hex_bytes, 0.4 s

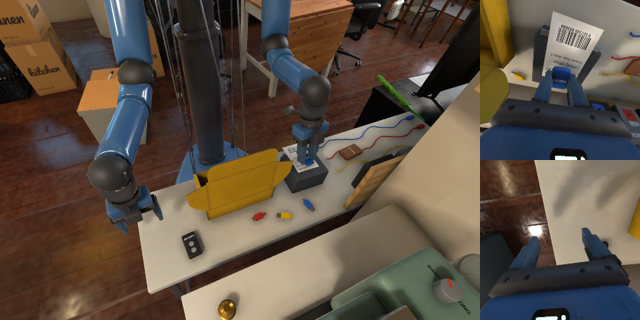R -256 615 284, -1 100 1, 90 0 44, 82. L 221 574 485, 10 98 -18, 90 -1 44, 31. Base. Camera 683, 1 77 63, 100 -2 0

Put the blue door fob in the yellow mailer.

42CB637F48017EC7A520B9092D080980A7E9838B58800800800
